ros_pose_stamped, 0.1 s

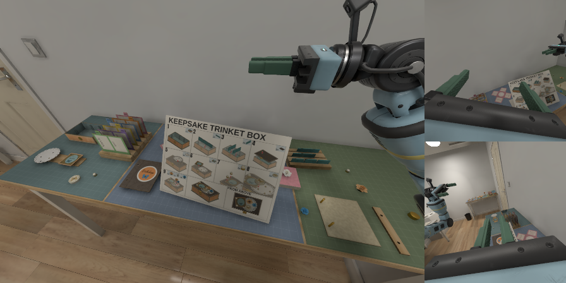R 509 -70 467, 29 95 -7, 96 -29 0, 20. L 338 433 551, 87 -48 -7, -47 -79 -39, 110. Base. Head 2 41. Camera 183 3 551, 75 3 -66, 4 -100 0
right_pose: {position: {x: 0.5088, y: -0.0705, z: 0.4670}, orientation: {x: -0.589, y: -0.435, z: -0.546, w: 0.407}}
right_gripper: {position: 0.0198}
left_pose: {position: {x: 0.3381, y: 0.4326, z: 0.5506}, orientation: {x: 0.656, y: -0.320, z: 0.683, w: 0.036}}
left_gripper: {position: 0.1100}
base: {forward: 0.0000, left: 0.0000, turn_left: 0.000}
head: {pan: 0.038, tilt: 0.721}

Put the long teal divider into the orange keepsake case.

right_pose: {position: {x: 0.5088, y: -0.0707, z: 0.4671}, orientation: {x: -0.588, y: -0.436, z: -0.547, w: 0.407}}
left_pose: {position: {x: 0.3382, y: 0.4325, z: 0.5508}, orientation: {x: 0.656, y: -0.320, z: 0.682, w: 0.035}}
base: {forward: 0.0002, left: -0.0316, turn_left: 0.029}
